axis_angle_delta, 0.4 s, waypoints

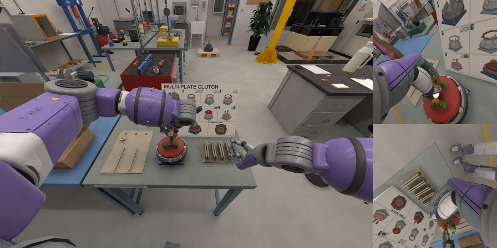R 410 -91 1021, 75 57 -33, -36 -6 -93, 14, tips 14 23 124, 24 50 125, 7 52 125, -10 43 56. L 443 184 984, 0 0 -100, -43 -90 0, 22, tips 15 -28 125, 24 -65 125, 6 -65 126, -10 -40 66. Base. Head 14 45. Camera 82 19 1437, 69 17 -70, 24 -97 0

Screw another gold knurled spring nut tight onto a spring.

right position: 0.0 0.0 0.0; gripper: 1.4; thumb: 0.0 0.0 0.0; index: 0.0 0.0 0.1; middle: 0.0 0.0 0.0; ring: 0.0 0.0 0.0
left position: 0.0 0.0 0.0; rotation: -0.03 -0.01 -1.00 17.4; gripper: 0.4; thumb: 0.2 -1.9 -0.6; index: -0.1 0.8 -0.2; middle: 0.0 0.8 -0.4; ring: 0.0 0.0 -0.3
